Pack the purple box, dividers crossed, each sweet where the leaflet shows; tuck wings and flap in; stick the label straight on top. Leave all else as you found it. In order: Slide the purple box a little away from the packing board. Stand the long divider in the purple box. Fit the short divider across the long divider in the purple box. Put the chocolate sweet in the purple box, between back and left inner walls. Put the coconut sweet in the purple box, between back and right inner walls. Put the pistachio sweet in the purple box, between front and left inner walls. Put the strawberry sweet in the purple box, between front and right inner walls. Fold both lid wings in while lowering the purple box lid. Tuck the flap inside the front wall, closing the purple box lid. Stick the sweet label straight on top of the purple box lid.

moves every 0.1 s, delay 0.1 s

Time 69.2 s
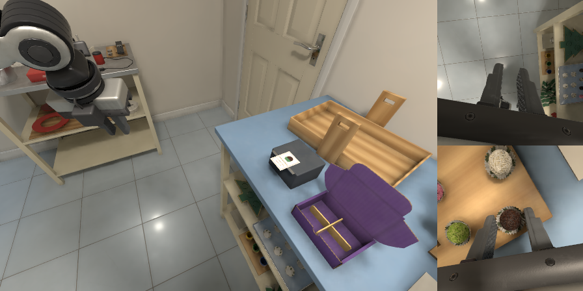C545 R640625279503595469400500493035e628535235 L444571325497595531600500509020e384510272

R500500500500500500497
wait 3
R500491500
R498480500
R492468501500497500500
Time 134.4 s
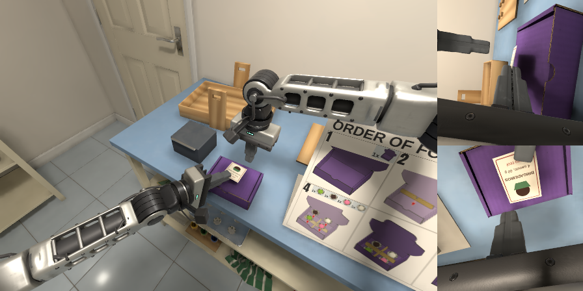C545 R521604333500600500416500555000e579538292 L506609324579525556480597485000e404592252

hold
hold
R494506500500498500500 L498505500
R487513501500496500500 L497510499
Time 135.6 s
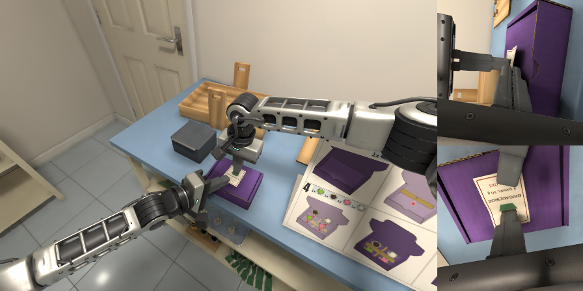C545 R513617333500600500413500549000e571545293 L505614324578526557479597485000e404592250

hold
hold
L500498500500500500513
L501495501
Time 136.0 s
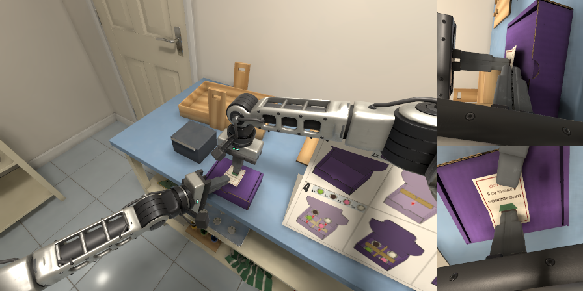C545 R513617333500600500413500549000e570545293 L505614324578526557479597485000e404593250

hold
hold
hold
hold
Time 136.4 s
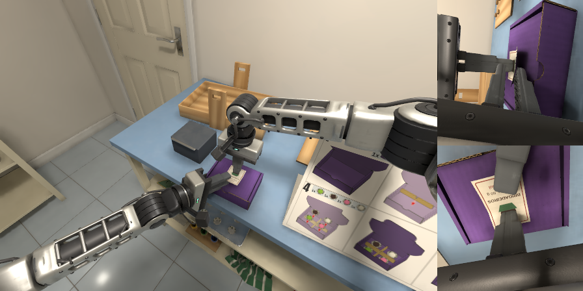C545 R513617333500600500413500549000e570546293 L506613324578526557479597485013e404593251

hold
hold
hold
L499501501
hold
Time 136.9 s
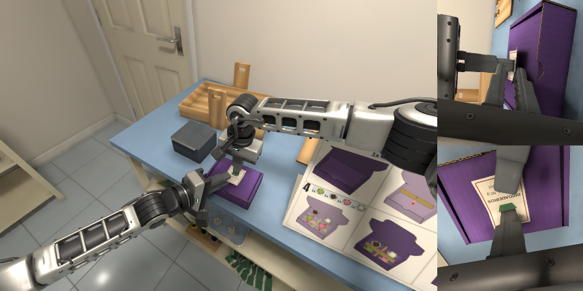C545 R513617333500600500413500549000e570546293 L506613324578526557479597485013e404592251

hold
hold
L494500496
L486499491
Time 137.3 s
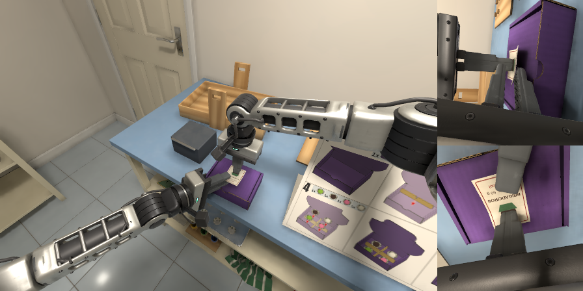C545 R513617333500600500413500549000e570546293 L505613324578526557479597485013e404592251

L477497490
R501502500 L470494492
R500498499 L461488501
R499494496 L454482509
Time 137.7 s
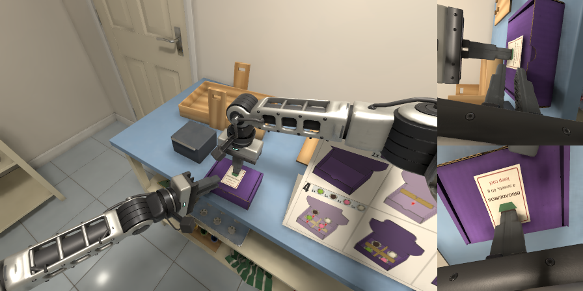C545 R513617333500600500413500549000e570546293 L496612320578526557479597485013e396587247

R494494490 L454481513
R491498485 L458482512
R493504488 L468487509
R498508495 L479492506
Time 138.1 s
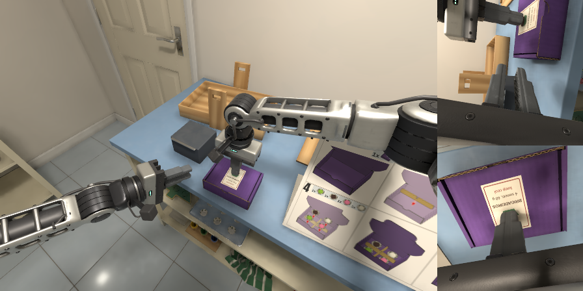C545 R511616329500600500413500549000e571545293 L477604325578526557479597485013e381568249

R500507500 L490496503
hold
hold
R500502500
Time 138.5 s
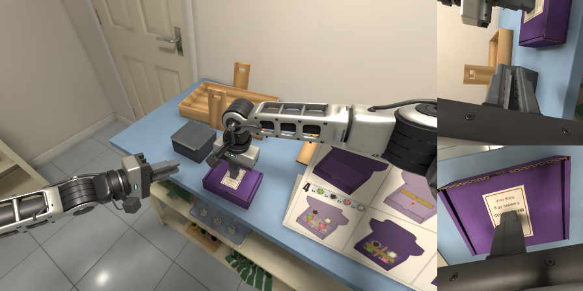C545 R510618328500600500413500549000e571546293 L472602326578526557479597485013e378562250

R499498498
R498493496
R494493490
R491498484
R494505488
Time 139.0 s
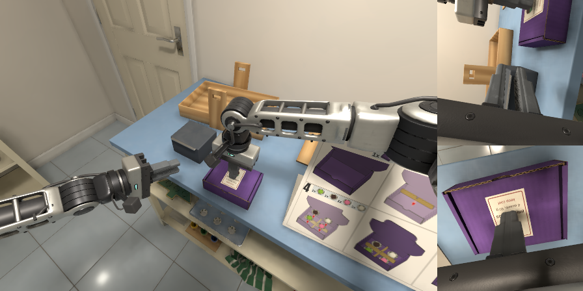C545 R509616326500600500413500549000e571545293 L472602326578526557479597485013e378562250

R498509496
R500507500
R500503500
hold
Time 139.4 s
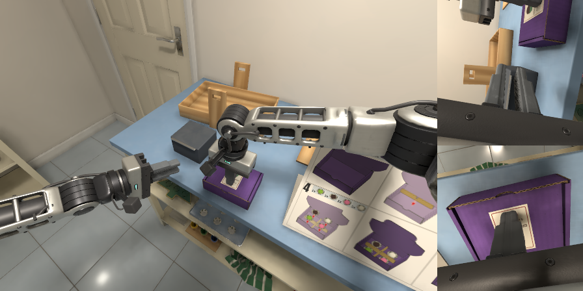C545 R507618323500600500413500549000e571546293 L472602326578526557479597485013e378562250

hold
hold
R500492500500500500540
R501479499500500500540
R506462497500500501535e511477501 L500500500
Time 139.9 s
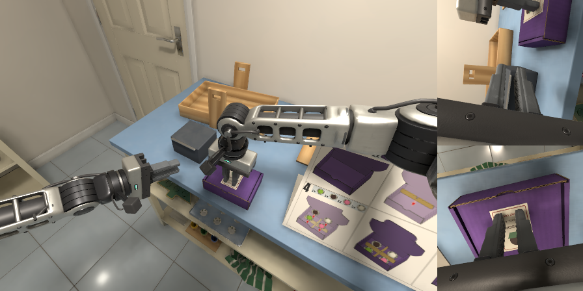C545 R507615323500600500413500549031e571545293 L472602326578526557479597485013e378562250

R514452492
R525454486
R533463481
R530474484
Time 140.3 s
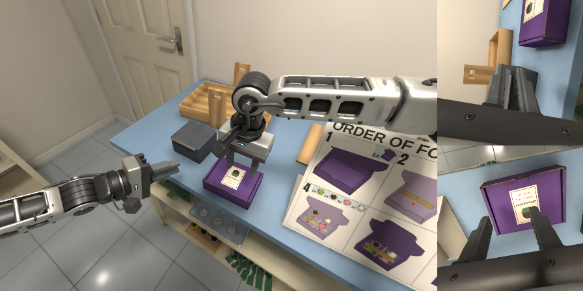C545 R515597318500600501413499549051e580535292 L472602326578526557479597485013e378562250

R521483489499500499500
R510492494
hold
hold
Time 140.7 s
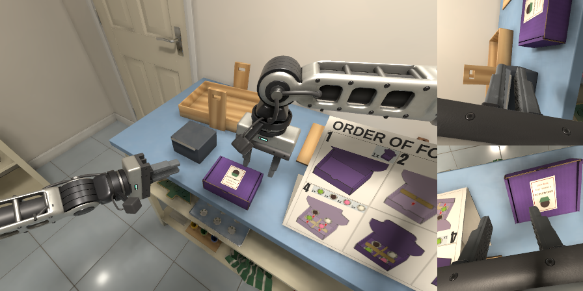C545 R523591314500600500413500549051e589531288 L472602326578526557479597485013e378562250

hold
R494506500502500499500
R485513499504500498500
R474521498506500496500
R466528498509500495500
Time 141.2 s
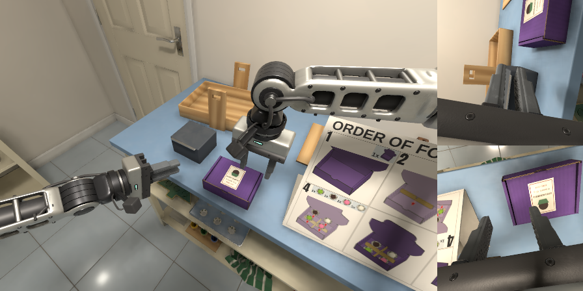C545 R520593314502600503413500549051e586532289 L472602326578526557479597485013e378562250

R460534498511500494500
R459536498511500494500
R467537498509500496500
R478537499506499497500
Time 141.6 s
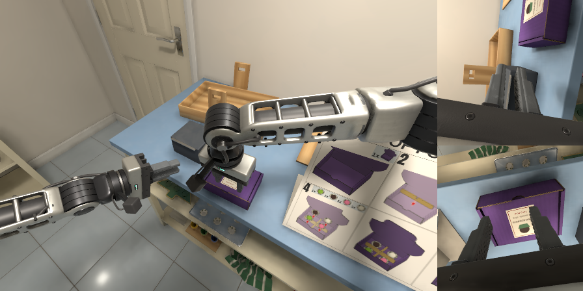C545 R504607313510598517413501549051e568538295 L472602326578526557479597485013e378562250

R490535501503499499500
R498531502
R503520505
R506509509501500500500
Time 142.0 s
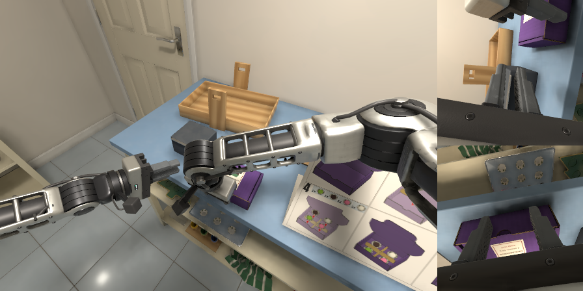C545 R498622313513597522413500548051e559546295 L472602326578526557479597485013e378562250

R510503511500501500500
R514501512500502500500
R516500513500502500500
R516500513500502500500
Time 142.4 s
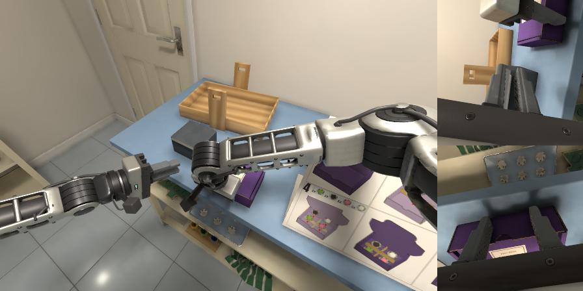C545 R502624318513597522413500550051e562547294 L472602326578526557479597485013e378562250

R515500513500502500500e509494500
R515500513500502500500
R514499512
R512499508500501500500
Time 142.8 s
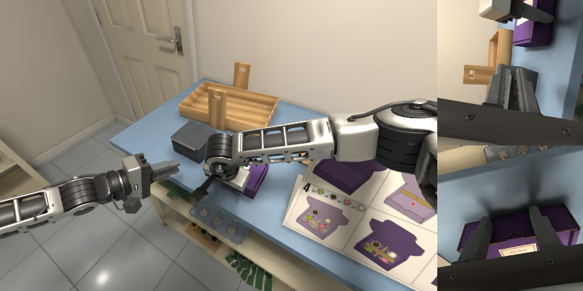C545 R509625323514597522415500552051e566545294 L472602326578526557479597485013e378562250

R505495500
R498487491
R499472488
R503458489
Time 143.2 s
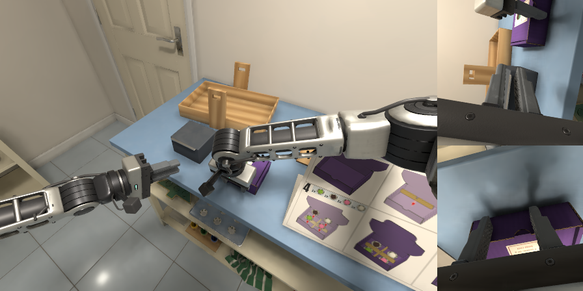C545 R511622324514597522415500553051e569544294 L472602326578526557479597485013e378562250

R507453490
R507455491
R506465494
R504476496
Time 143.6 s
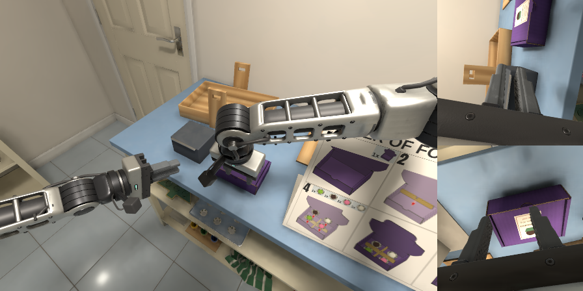C545 R513603319514597522415500553051e575534293 L472602326578526557479597485013e378562250

R502489497
hold
R500500500
hold
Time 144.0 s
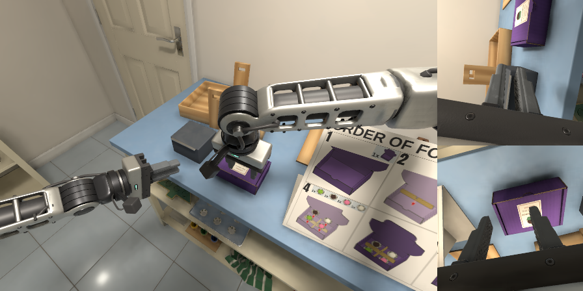C545 R514597318514597522415500553051e576530293 L472602326578526557479597485013e378562250

hold
hold
hold
hold
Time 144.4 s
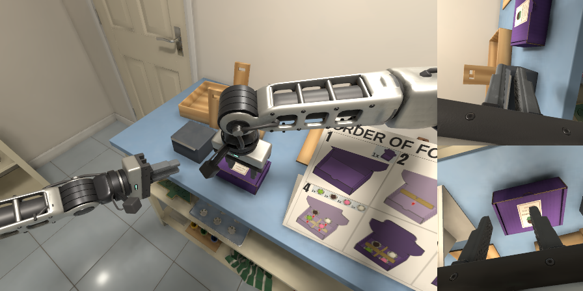C545 R514597318514597522415500553051e576530293 L472602326578526557479597485013e378562250

hold
hold
hold
hold
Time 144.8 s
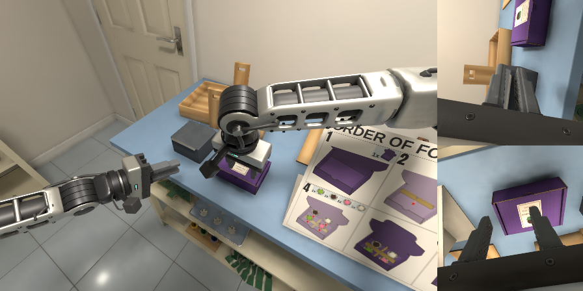C545 R514597318514597522415500553051e576530293 L472602326578526557479597485013e378562250

done
